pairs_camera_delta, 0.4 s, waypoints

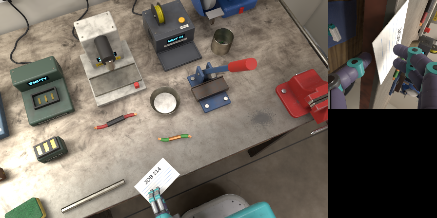R -18 263 834, -25 -61 75, -38 -65 -65, 24, tips 0 -20 122, 10 19 123, -10 19 123. Camera 880, 0 -37 -93

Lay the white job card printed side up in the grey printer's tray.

position x=-11 y=-12 z=+5 rotation rx=-0.1 ry=-0.1 rz=-0.1 grip=+1 thumb thumb_x=+0 thumb_y=+0 thumb_z=+0 index index_x=+0 index_y=+0 index_z=+0 middle middle_x=+0 middle_y=+0 middle_z=+0
